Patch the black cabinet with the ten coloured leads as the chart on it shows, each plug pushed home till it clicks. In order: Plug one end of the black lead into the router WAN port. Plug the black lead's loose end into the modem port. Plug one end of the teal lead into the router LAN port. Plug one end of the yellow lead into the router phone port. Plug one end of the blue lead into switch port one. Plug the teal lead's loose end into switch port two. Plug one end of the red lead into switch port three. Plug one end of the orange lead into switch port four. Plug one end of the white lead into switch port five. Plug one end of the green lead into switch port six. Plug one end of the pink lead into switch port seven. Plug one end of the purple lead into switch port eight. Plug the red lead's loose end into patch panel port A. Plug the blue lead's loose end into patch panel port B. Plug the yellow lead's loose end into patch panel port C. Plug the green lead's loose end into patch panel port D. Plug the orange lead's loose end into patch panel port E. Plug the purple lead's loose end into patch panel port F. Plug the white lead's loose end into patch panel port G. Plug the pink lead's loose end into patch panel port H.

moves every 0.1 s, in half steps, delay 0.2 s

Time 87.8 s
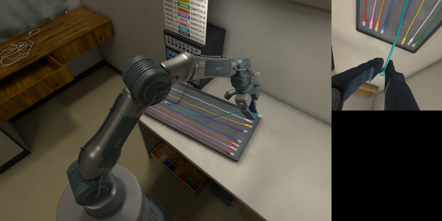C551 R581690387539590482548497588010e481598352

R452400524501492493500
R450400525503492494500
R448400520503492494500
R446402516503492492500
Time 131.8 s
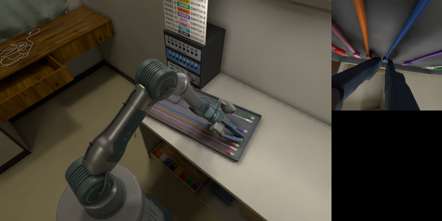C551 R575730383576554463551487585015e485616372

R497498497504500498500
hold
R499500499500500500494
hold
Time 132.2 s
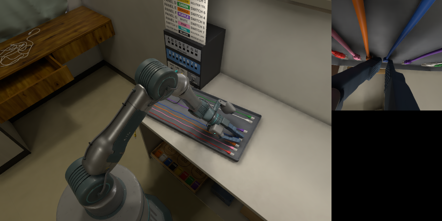C551 R575730383577553466550481584014e485615371

hold
hold
R499494499
R499486499
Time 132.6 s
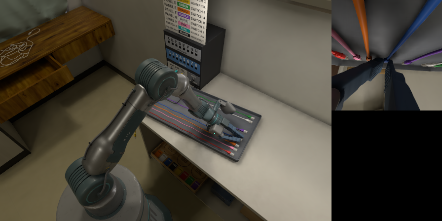C551 R575730383577553466550481584010e485615371

R499476499
R499468499
R499472499
hold
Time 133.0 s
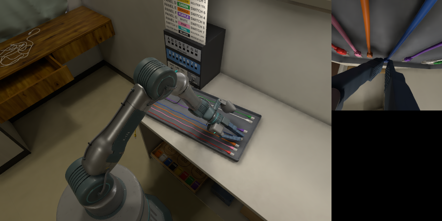C551 R575727383577554466550481584010e484613370

hold
hold
R521486486
R541478473
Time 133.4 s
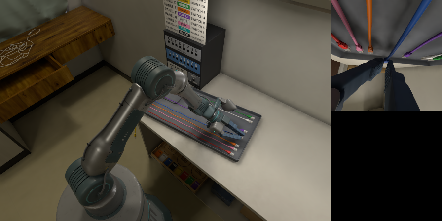C551 R575725383577554466550481584010e483611369

R558482461500502500500
R558494461500504500500
R554500465501506499500
R544502469
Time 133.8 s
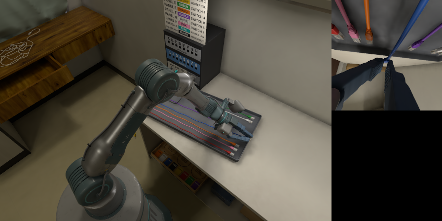C551 R584722377577554465551481584010e486611365

R528506480
R516510487500500500509
R507508495
hold
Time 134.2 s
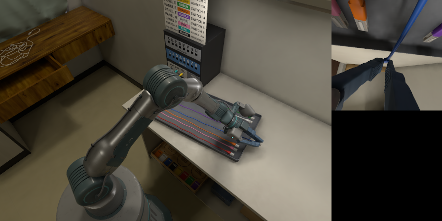C551 R593724372576554464553480583010e491615362

hold
R496496499499500502500
R494500500497504510500
R493504502496508520500
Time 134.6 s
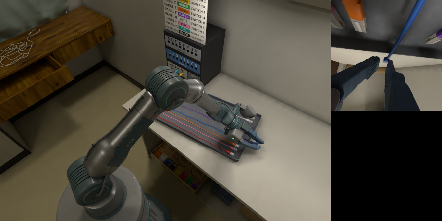C551 R594725371576554464553481583019e493616362

R490508505497508527500
R490510504500506531500
R490508504505502531500
R490508504507500532500
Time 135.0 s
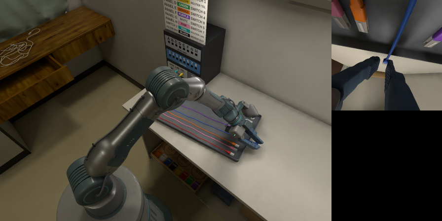C551 R592727372565564459559492580019e493617362

R488508505510498531500
R489510509514498530500
R490508507517496530500
R489508508519494529500
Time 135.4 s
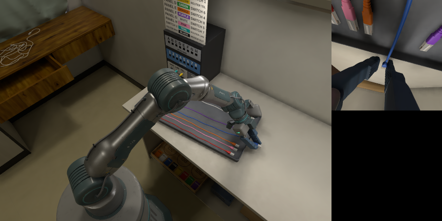C551 R591729373549579463560501580019e495617360

R490506507520492528500
R491506509522490524500
R494502506515492514500
R495498503506496506500
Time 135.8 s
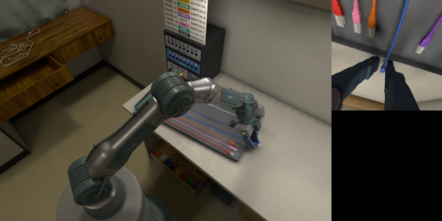C551 R589731375533591476556501583019e497617355

hold
hold
hold
R496500500498502497500
R494502499497502495481
